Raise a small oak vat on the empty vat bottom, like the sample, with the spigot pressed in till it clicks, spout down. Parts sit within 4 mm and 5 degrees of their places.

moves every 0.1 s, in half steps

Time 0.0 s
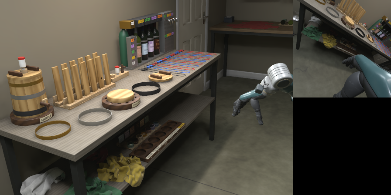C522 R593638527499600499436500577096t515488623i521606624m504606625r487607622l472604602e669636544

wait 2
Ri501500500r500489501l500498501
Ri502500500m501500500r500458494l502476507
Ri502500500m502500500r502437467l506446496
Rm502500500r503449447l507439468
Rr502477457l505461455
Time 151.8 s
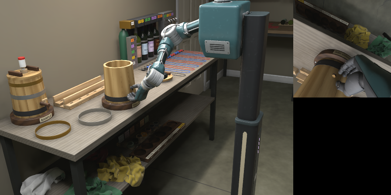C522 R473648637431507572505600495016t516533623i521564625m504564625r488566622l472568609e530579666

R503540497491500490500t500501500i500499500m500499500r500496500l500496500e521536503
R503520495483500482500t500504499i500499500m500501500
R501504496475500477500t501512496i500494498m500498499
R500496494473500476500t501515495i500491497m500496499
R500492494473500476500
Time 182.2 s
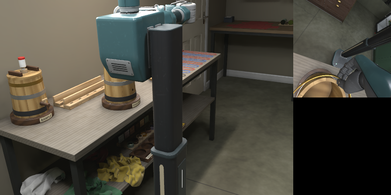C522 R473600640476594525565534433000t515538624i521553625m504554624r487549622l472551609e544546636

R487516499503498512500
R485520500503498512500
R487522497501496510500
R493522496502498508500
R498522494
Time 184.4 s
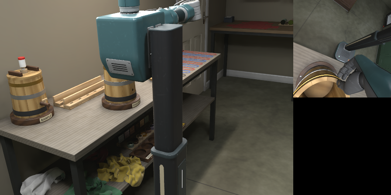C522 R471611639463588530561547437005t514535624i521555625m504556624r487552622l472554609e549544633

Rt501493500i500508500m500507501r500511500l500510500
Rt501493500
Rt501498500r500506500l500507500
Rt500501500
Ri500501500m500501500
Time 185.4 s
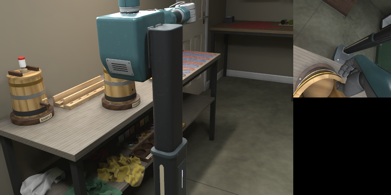C522 R469611641471592526564539434018t515530624i521563625m504563625r487564622l472566609e543548637

R492506502495502489500
R498514499
R501518498
R499518498m500500501
R498514501
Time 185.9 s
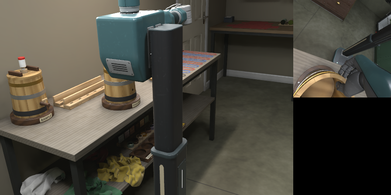C522 R468614641476594524566534432017t515530624i521564625m504559622r487564622l472566609e539550639

Rm499505504
Rm499507505
Rm499508505
Rm500509506
Rm500510506
R497506503m500511506
R499496498m500512506
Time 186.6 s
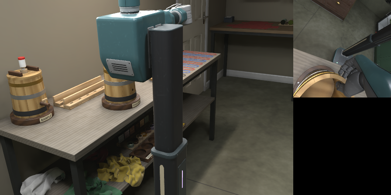C522 R468614641476594524566534432017t515530624i521564625m504559623r487564622l472566609e539550639

R505482495m499513506
R504460493
R500440494502502499500m500500499
R496434499500510500500m500494497
R490442511496520499500t500502501i500498501m501489497r500497500l501496500
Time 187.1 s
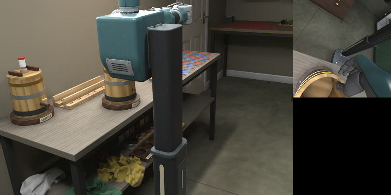C522 R469602641477594525563534430021t515530624i521564625m504568627r487564622l472566609e540549639

R483468523491536496500t500504500i500496500m500491498r500495500l501494500
R480492532486550495500t500504500i500495500m500493499r500495500l500494500
R476504535486556495500t500505500i500494500m500494500r500495500l500494500
R478504535488556495500i500495500m500495500r500495500l500494500
R480502534488556495500t500504500i500494500m500494500r500495500l500494500
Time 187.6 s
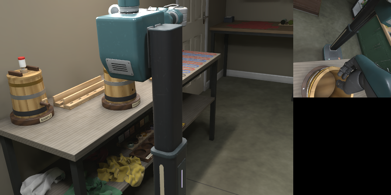C522 R463599650492597521528523407006t515535624i521557626m504556626r487557622l472557610e534551642

R480502534486558495500t500505500i500494500m500494500r500494500
R478504535487558497500t500505500i500495500
R479504537489556497500t500505500
R481504536488556495500t500502499i500497499m500499499
R481504536486556495500t500505498i499496498m500499499e486498508
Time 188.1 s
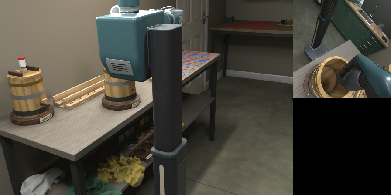C522 R458601660506599509476511404000t515540625i521551626m504550626r487551622l472553609e529554644

R481502536487556497500t501509497i499494498m500498499e485498506
R481500536489556497500t500505499i500497499m500499500
R481504536488556495500t501504499i500497499
R481504536486556495500t501503500
R482504536486556495500t501503499i500499499m500500499
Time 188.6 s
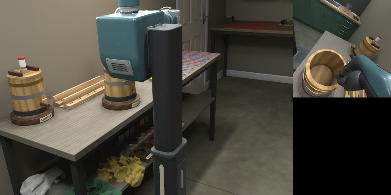C522 R452602670511599492430502429000t514540625i521549625m504549625r487551622l472553609e525554645

R482504536489556497500t501503499
R482510536489554497500m500501500
R484518533489550497500i500501500
R491530521493532498500i500501500
R498538507
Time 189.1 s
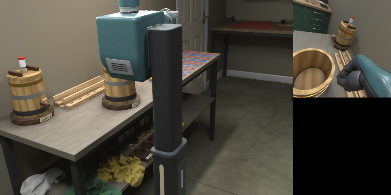C522 R448606679508597477406500467000t514539625i521549625m504550625r487551622l472553609e524556645

R499526498
R501508496502500499500
hold
hold
Rt500504499
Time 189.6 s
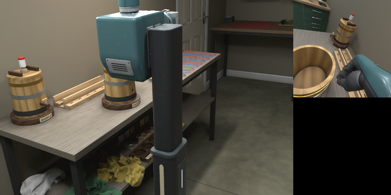C522 R448610679508597477406500467000t514539625i521549625m504550625r487551622l472553609e524557645

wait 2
Rt501503499
Ri500502500
hold
Rt501504498i500501500m500499500
hold
Rt501505499
R501502496t501505499
R499514496
R499532498t501504499
R499550498
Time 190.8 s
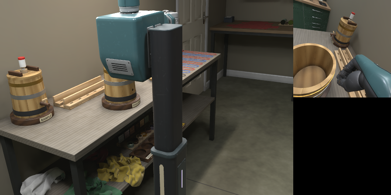C522 R447613679508597477406500467000t514540624i521549625m504549625r487551622l472553609e523558645

R499558498
R499548496
R502532493i501502500
R506520484
R507512478t500503499
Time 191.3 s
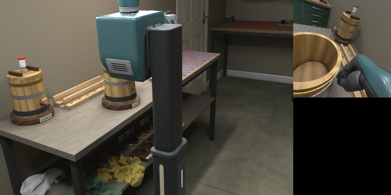C522 R448625678508597477406500467000t514540624i522549625m504549625r487551622l472553609e523561645

R506512484
R502516493
R500520492
R500520492
R502520493
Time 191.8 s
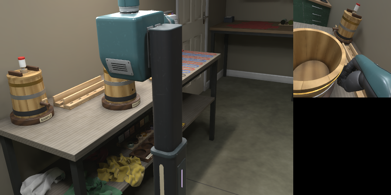C522 R448629677508597477405500467000t513539625i521548625m504549625r487551622l472553609e523562645

R502516493e488504503
R504514493
R503510495
R501500504t501504498
R499486511
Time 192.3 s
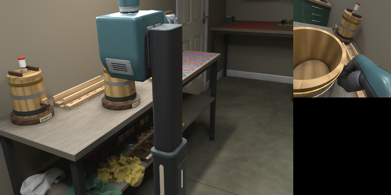C522 R448630678508597477406500467000t513539624i522548625m504549625r487551622l472553609e522562645

R496464509
R497444503t501504499i500502500
R501424496
R501418489
R504432491
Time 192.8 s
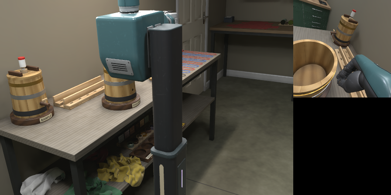C522 R447615679508597477406500467000t514539624i521548625m504549625r487551622l472553609e524558645

R502456491
R503484489
R504502484
R504508484
R503508489
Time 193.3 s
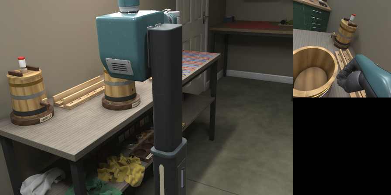C522 R448610677508597477406500467000t514539624i521548625m504549625r487551622l472553609e526556644

R502508491
R502512493
R502518493
R502520493
R502522493
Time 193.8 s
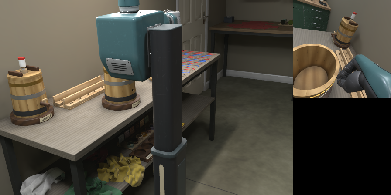C522 R448614676508597477405500467000t513539624i521548625m504549625r487551622l472553609e526557644

R502520493
R502516493i501503501
Ri501504501
hold
hold
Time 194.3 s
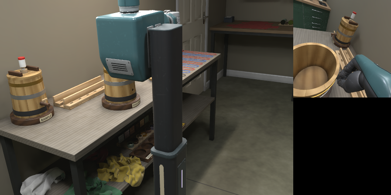C522 R448615677507597477405499468000t513539624i521546624m504549625r487551622l472553609e526557644

R500502500t501504499i501505501
R501490510500500500500i501505501
R511478518500500506500
R530470519497500513500t500503498i501503500
R557468520493500520500
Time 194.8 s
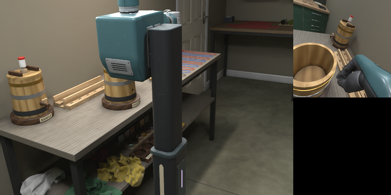C522 R452611681501597475406493467000t513539623i522548625m504549625r487551622l472553609e526557644

R574470522493500527500i500503500
R567478520494500524500t501503499i500503500
R547484513494500518500
R522492505496500509500i500502500
hold
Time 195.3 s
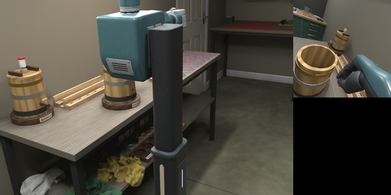C522 R464606685485594469408475469000t513539623i521548625m504549625r487551622l472553609e533554642

hold
hold
R502496483506484500500i501503501
R502492468513468501500t501500500i501507501m500503500r500504500l500503500
R500488459517456502500t501494501i501508500m500510501r500509500l499508500
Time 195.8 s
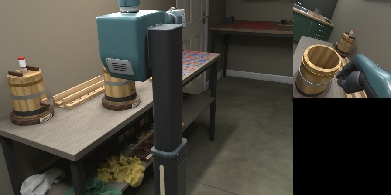C522 R464606682490596473415477453000t514539623i522550626m504551625r487553622l472555609e533554642

R502486454519450503500t500489501i501515501m500513500l500509500
R501488450521446503500t500490501i500513500r500509500
R503488450521446503500r500506500l501506500
R502488452521446503500t501499500m500502500
R502488452521446503500i499500499
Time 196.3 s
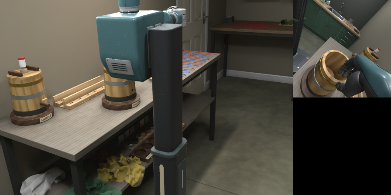C522 R465603670496599489450489414020t514529624i522565626m504563625r487564622l473565609e533553642

R504488451521446503500
R504488451519446503500
R504488451519446503500t501501500i500499500
R503488450521446503500
R505488449521446503500
